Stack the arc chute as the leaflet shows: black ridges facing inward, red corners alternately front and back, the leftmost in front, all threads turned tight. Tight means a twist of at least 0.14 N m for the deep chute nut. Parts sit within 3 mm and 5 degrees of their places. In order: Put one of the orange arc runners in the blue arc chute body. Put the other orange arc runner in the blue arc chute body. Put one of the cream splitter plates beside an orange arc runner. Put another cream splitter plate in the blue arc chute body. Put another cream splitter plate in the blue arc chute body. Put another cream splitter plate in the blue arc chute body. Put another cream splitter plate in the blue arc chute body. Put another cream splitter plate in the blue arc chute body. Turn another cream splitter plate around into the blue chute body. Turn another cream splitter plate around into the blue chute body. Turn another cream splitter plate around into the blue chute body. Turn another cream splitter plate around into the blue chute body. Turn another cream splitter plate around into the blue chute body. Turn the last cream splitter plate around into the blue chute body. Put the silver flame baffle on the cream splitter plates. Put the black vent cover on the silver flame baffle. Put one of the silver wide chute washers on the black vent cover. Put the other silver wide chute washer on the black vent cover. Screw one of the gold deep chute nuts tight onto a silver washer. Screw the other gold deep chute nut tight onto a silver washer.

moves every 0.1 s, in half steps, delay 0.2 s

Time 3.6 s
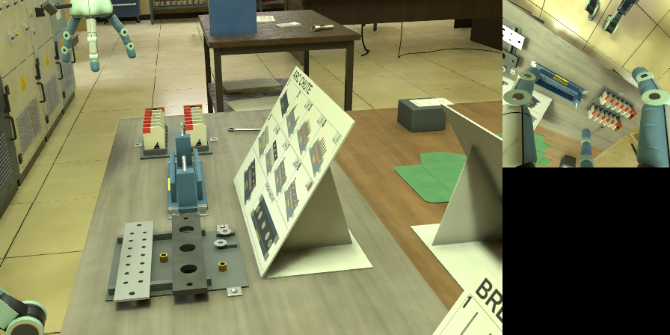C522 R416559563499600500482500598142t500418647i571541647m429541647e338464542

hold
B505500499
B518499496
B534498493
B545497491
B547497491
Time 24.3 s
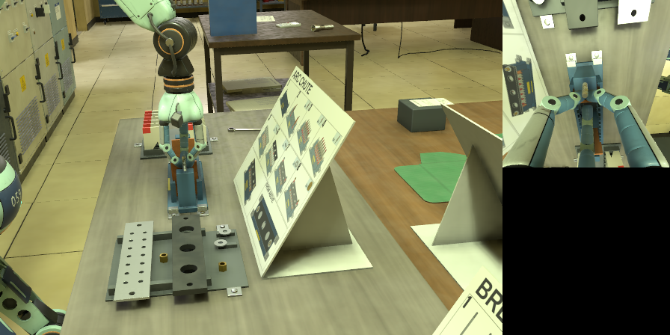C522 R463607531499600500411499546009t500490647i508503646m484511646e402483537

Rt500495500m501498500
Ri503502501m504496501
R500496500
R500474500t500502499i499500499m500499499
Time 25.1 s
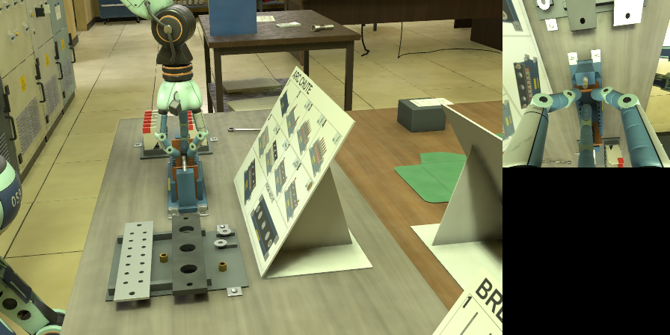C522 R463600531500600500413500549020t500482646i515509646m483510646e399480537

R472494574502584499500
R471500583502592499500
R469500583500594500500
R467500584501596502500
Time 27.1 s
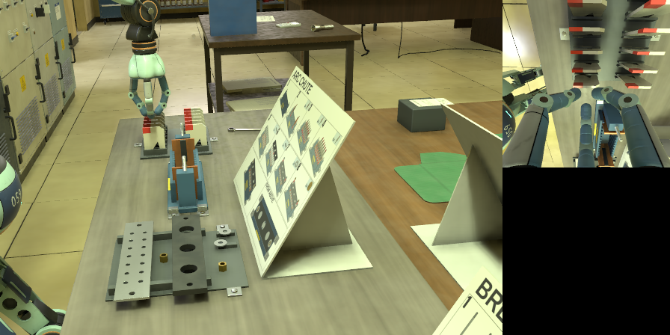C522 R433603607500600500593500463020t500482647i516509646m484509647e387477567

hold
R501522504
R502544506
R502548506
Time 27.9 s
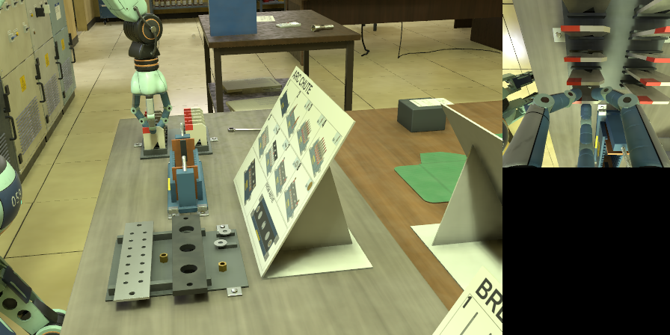C522 R433613608500600500593500463016t500485647i514508646m486508647e392482571

Rt500505500i496498500m505497500
R500500500t500501500i496498500m500499500
Ri495497500m500500499
Rt500499499i495497500
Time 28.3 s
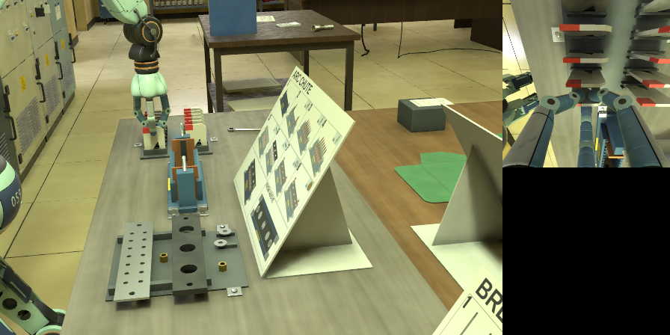C522 R433614608500600500593500463008t500489647i510506647m489507648e393483572

Ri495497499
R500498500t500506497i494497496m508495496
R500480500t500514493i485492489m517490490
R500456500t500519489i478489482m525486483
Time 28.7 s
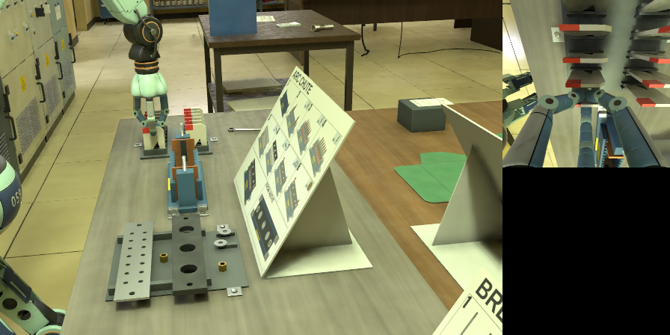C522 R433614608500600500593500463006t500489647i507503647m488507647e393483572

R498434501t500518489i478488482m525486482
R499416498t500517490i479489483
R503402495
R508400485
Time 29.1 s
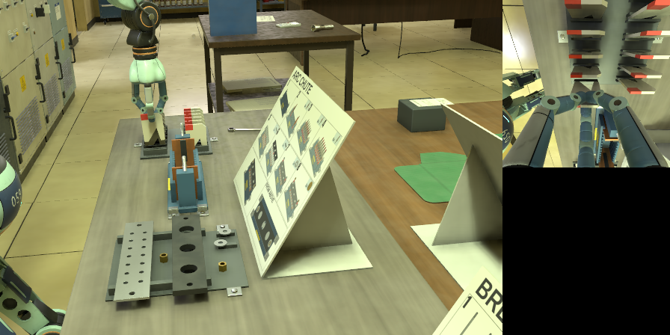C522 R433603608500600500593500463001t500493645i505502645m490506646e388478568

R528420459
R548450431
R562476415
R564494408
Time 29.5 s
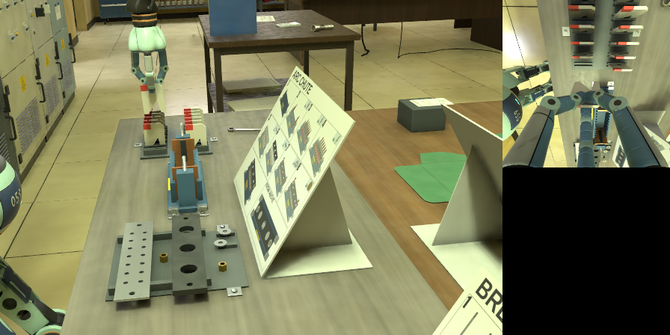C522 R437584602500600501593500463000t500493645i505502645m490506646e380471560

R562502409
R558504416m524486483
R547518436
R530536459
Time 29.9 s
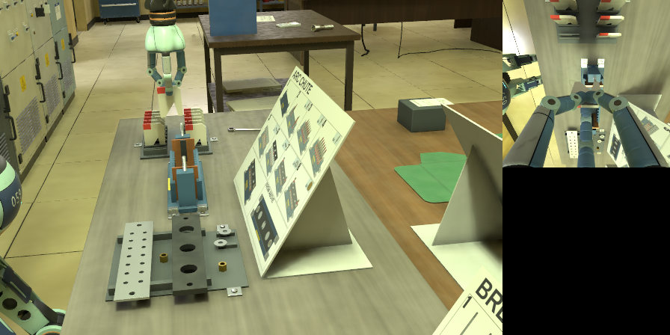C522 R451582582499600501593501463000t500493645i505502645m490506646e383472554

R515544479498500499500
R503542495
R500526500
hold
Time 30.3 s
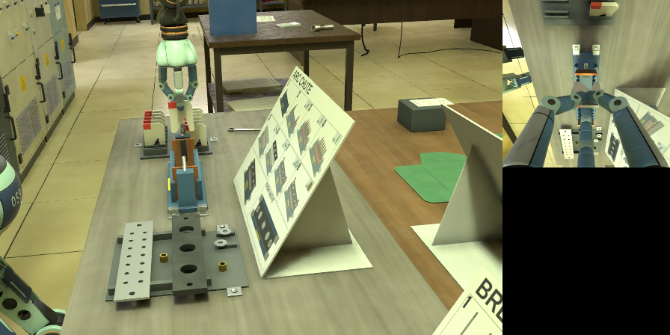C522 R457590574500600500593501463000t500493645i505502645m490506646e390475552

hold
R498500501
R498504501
R501520502494502502500
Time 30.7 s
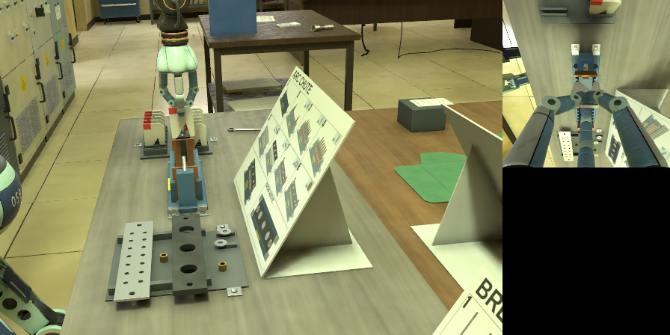C522 R457592574500600500593500463000t500493645i505502645m490506646e391476553

R501536504489502505500
R502540506
R502536501
R499528498
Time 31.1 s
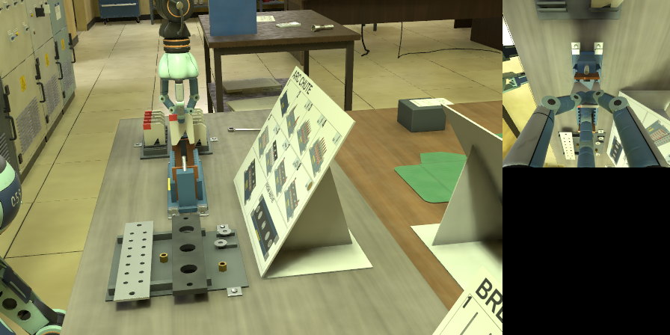C522 R457597575498600495592500462000t500493645i505502645m490506646e394478555

R500520500
R500512500
hold
R500500500
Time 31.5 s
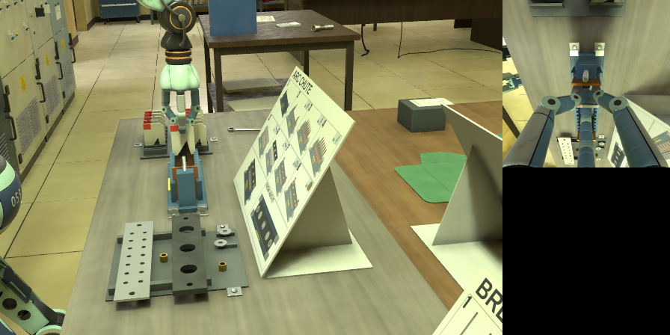C522 R457603575498600495592500462000t500493645i505502645m490506646e398481556

hold
R500502500
R500516500500502500500
R500528500502502499500t500513493i484491488m519489488
R500522500t500504498i494497497m507496497
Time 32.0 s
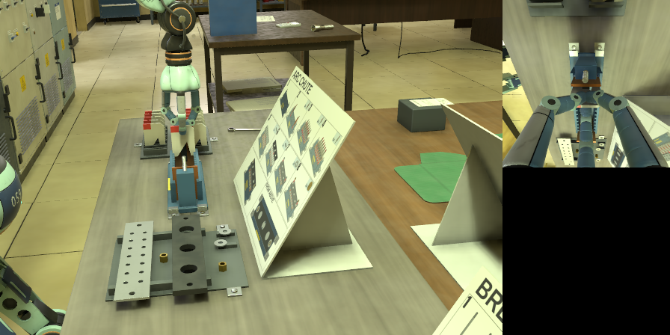C522 R457604575498600495592500462000t500493645i505502645m490506646e398481556

Rt500499500i501501500m499500500
Rt500497500i503502500m498501500
R500500500t500497499m497502499
hold
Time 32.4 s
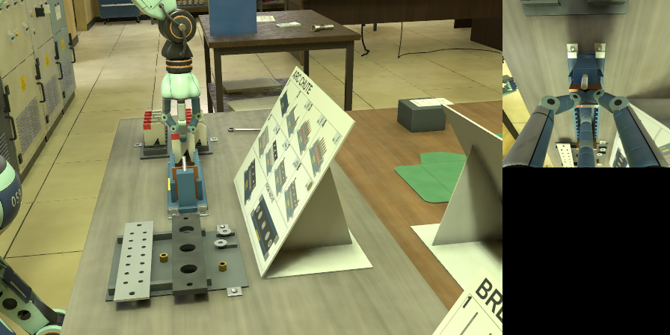C522 R457608575498600496592500461004t500491646i507503646m488507647e400483556

Rt500499500i501501500
Rt500498501i503502500m501500500
Rt500497501i504503500
R500496500t500494501i506504501m499501500
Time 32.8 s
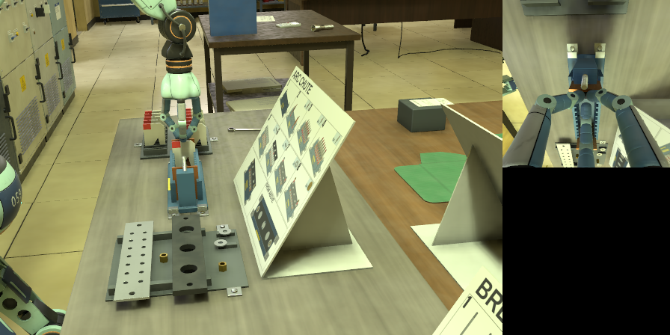C522 R457608575498600496592500461009t500489645i509504646m486508646e400483556

R498474501502500499500m498501500
R495452503504500499500
R479450530505500497500
R463460562505500497500
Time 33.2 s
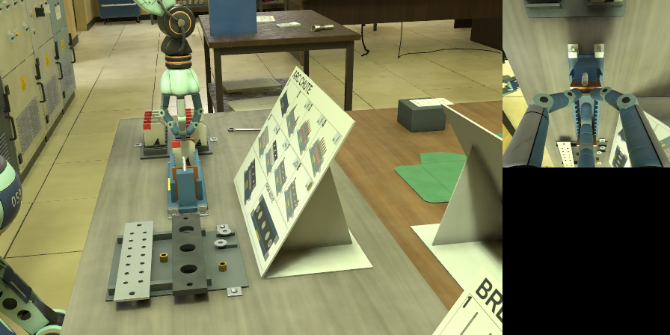C522 R457604575498600497592500461018t500483646i515508646m485509646e399482556

R450478584
R445492596
R442500599502498501500i500501500
R440502599
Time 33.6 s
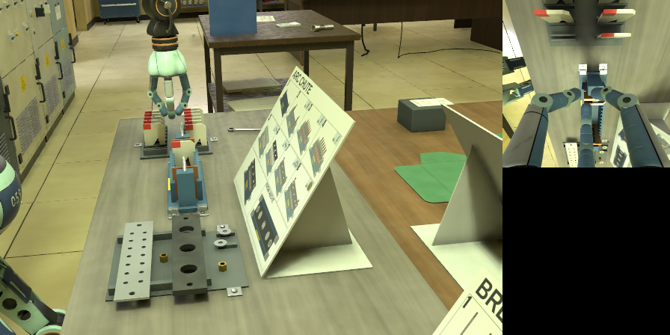C522 R448597589500600499592499461019t500482646i515508646m485509646e390476558

R443502594
R450508584500498500500
R469524554
R487538522
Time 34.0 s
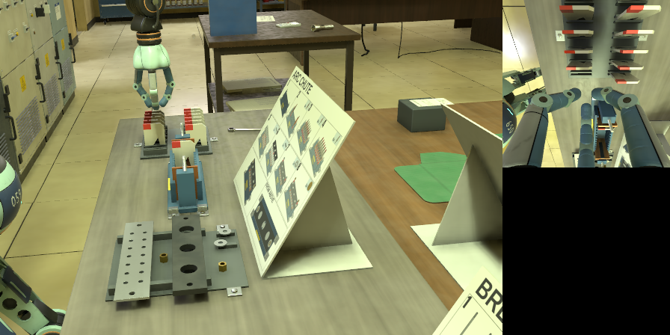C522 R435597610500600500592499462019t500482646i515509647m485509646e386476566

R497526505
hold
R500500500
hold
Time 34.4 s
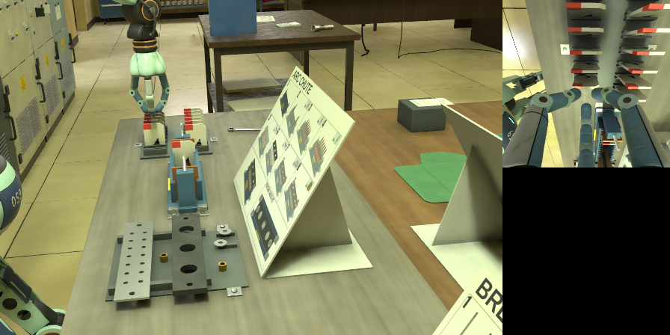C522 R432602615500600499593500463019t500482646i515509647m485509646e387479571

R500504500
R501516502
R499530504
R499536504
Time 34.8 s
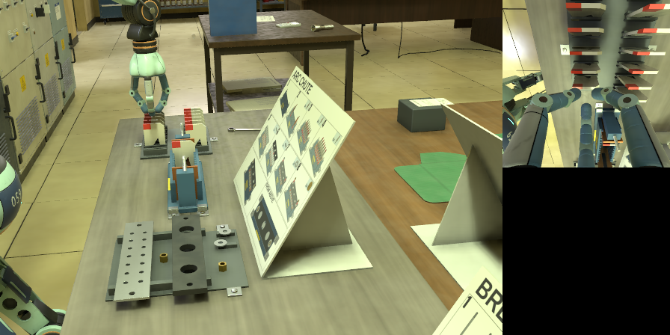C522 R432603615500600500593500463019t500482646i515509647m485509646e387479571

R499536504
R501532502
R500526500t500504500i496497500m504498500
R500518500
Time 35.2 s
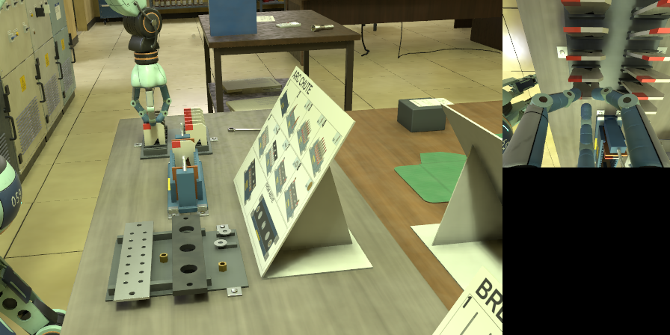C522 R432611616500600500593500463019t500482646i515509647m485509646e391482574

R500510500t500504500i496497500m504498500
Rt500504500i495497500m504497500
R500500500t500504500m504497500
Rt500505500i495497500m500499500
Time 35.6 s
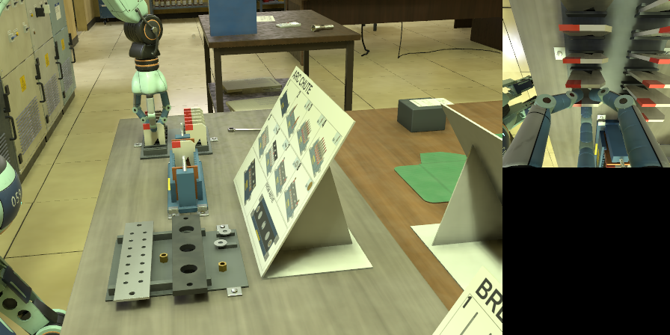C522 R432614616500600500593500463011t500487646i511506647m488507647e393484576

Rt500505500i499500499m500500499
Rt500506500
Ri498500499m502499499
R500496500t500506496i489494495m512493494
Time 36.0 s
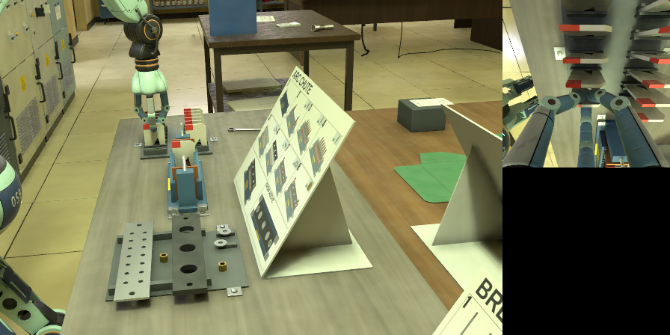C522 R432614616500600500593500463006t500491647i509504647m488507647e393484576

R500480500t500512491i481489488m520487487
R500458500t500517488i476486482m526484482
R500432500
R499414498m524487483
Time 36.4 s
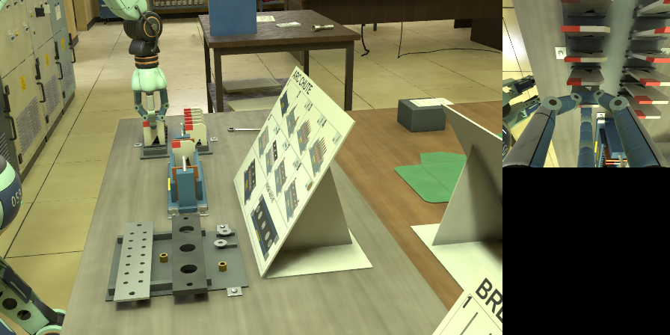C522 R432611616500600500593500463001t500493646i506503646m489506646e392483575

R502400493
R508398483
R523422454
R539452423
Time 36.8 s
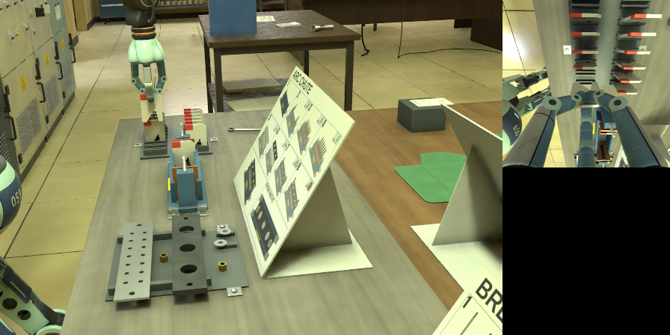C522 R432591615501600500593499463000t500493646i506502645m490506646e384476568

R551478403
R553494399
R552500401
R551500399
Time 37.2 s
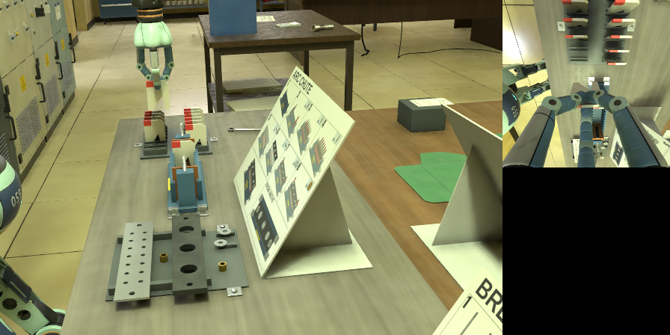C522 R442582598500600501593500463000t500493646i506502645m490506646e380471558

R550500402
R547504406
R537520430
R527536453
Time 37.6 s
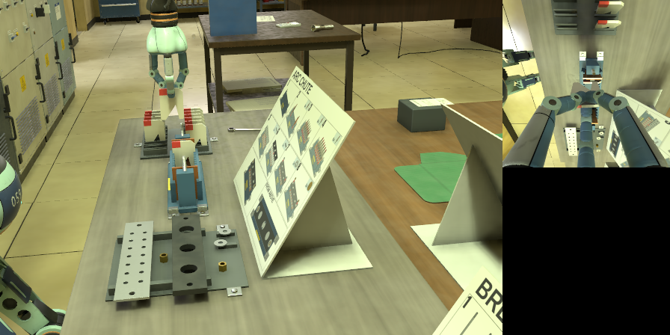C522 R453582576500600501593500463000t500493646i506502645m490506646e383472552

R513544478
R504542493
R500526500
hold
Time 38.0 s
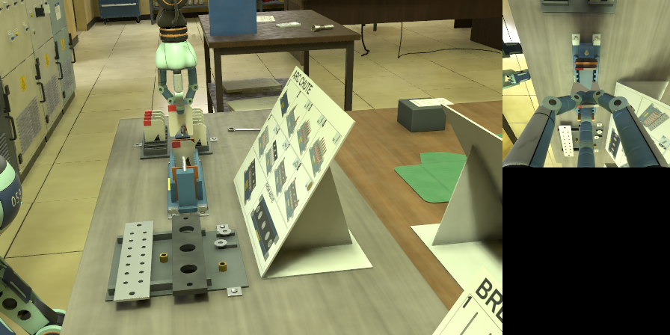C522 R458590567500600500593500463000t500493646i506502645m490506646e389474550

hold
hold
R501520502497504497500
R501540502494508493500
R499542502495506495500
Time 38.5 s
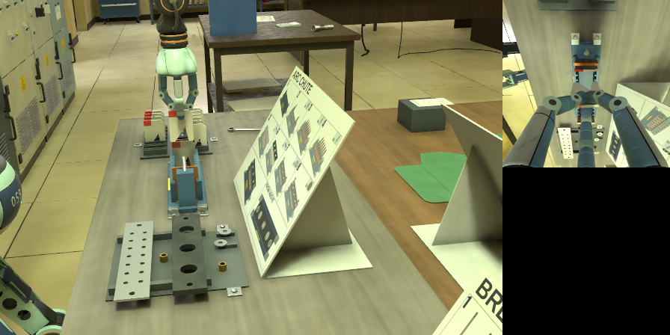C522 R458592567500600500593500463000t500493646i506502645m490506646e391475550

R500534500
R500528500
R500522500
hold
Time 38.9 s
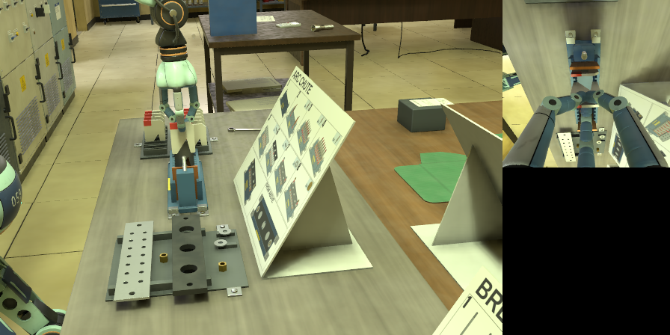C522 R458600568503600497591496459000t500493646i506502645m490506646e394478552

R500504500
hold
hold
R500518500
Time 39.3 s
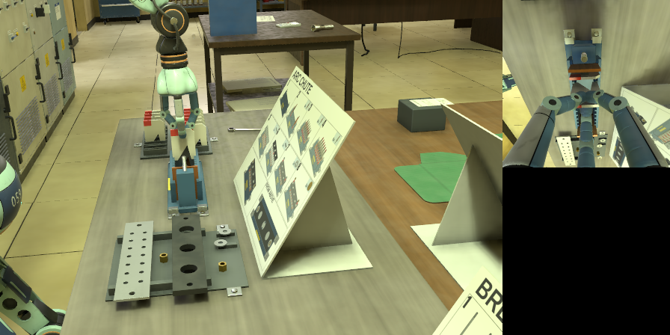C522 R458603568503600497591496459000t500493646i506502645m490506646e396479553

R500536500
R500542500502500501500
R500540500t500513492i483491488m518489488
R499524498t500505498i494497497m507496497
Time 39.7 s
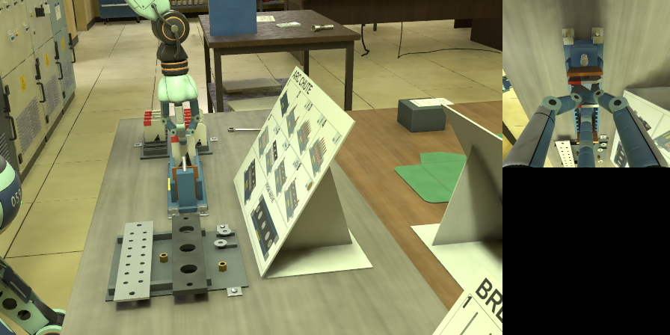C522 R458609568503600497591496459000t500493646i506502645m490506646e398481553

R500510500t500499500i501500500m499501500
Rt500497500i503502500m498502500
R500500500t500496499i504503499m497502499
Ri503502500
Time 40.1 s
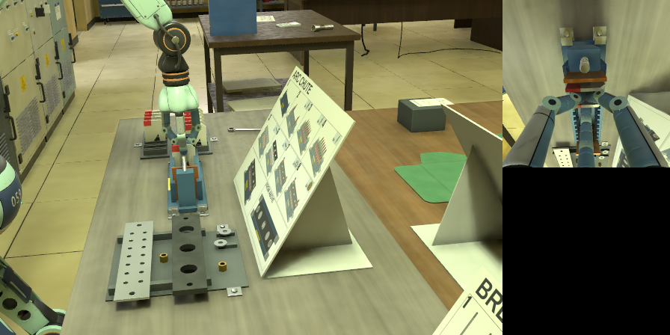C522 R458613568503600498591497459004t500491647i507502646m488507647e402484554

Rt500498500m498501500
R500496500t500495501i505503501m497501501
R500476500t500495501i505504501m499501501
R499452502501500502500
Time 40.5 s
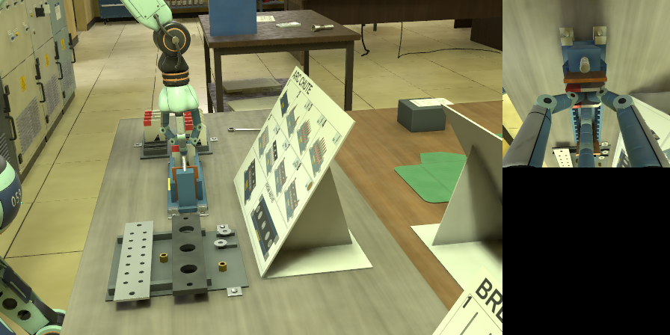C522 R458613568503600498591497459011t500488646i510505646m486508646e402484554

R494432510503500503500t500498500
R489424522503500505500i501501500
R475448552503498503500t500499500
R461482585
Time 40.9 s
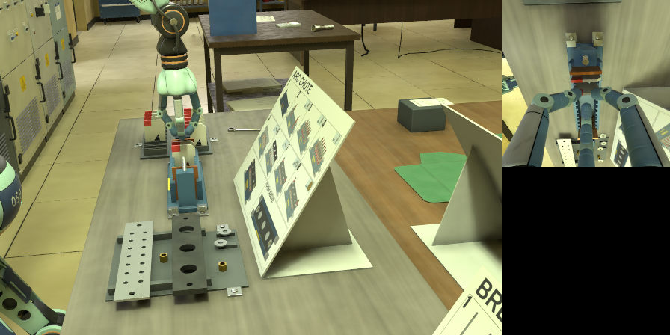C522 R457601569501600499591498459019t500483647i515508647m485509647e396479552

R456498597
R454500597501498502500
R454500597
R454502599
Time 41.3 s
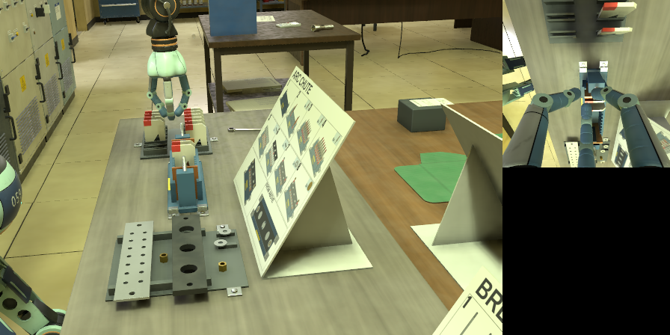C522 R448597587501600499592499460019t500482647i515509646m485509647e390476557

R454502597502498499500
R454502597
R458504590502498501500
R463508578
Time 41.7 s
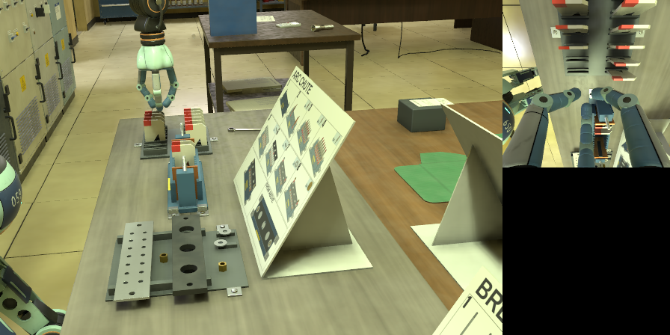C522 R438597609501600499592499462019t500482647i515509646m485509647e387477565

R478524549
R493534519
R499524502
R499508498
